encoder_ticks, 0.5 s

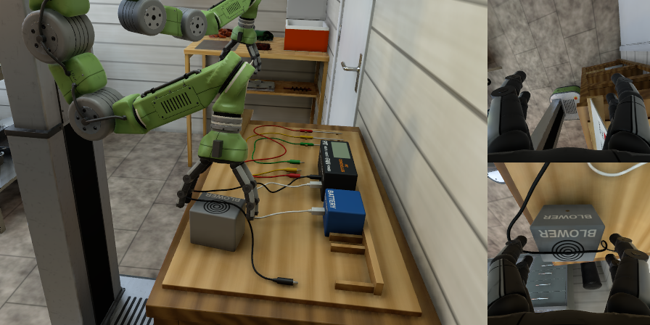R joints 6 -14 24 106 93 157 105, 385 -302 94, -4 -29 -96, 99 -13 0, 126, tips 19 -72 146, 18 71 147, -18 71 146, -18 -71 147. L joints 57 -4 70 44 118 136 -127, 298 612 168, -14 13 -98, 95 -25 -17, 126, tips 18 74 147, 18 -74 147, -18 -74 147, -18 74 147. Torso joints 826. Base. Camera 515 -992 535, -10 89 -44, 99 13 3
2114,1894,2324,3254,3109,3833,3246,126,19,-72,146,18,71,147,-18,71,146,-18,-71,147,2692,1998,2843,2550,3385,3598,608,126,18,74,147,18,-74,147,-18,-74,147,-18,74,147,826,0,0,2048

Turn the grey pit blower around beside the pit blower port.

2208,1932,2223,3284,3241,3683,3305,126,18,-73,146,18,71,147,-18,71,147,-18,-71,147,2692,1998,2843,2550,3385,3599,607,126,18,74,147,18,-74,147,-18,-74,147,-18,74,147,826,0,0,2048
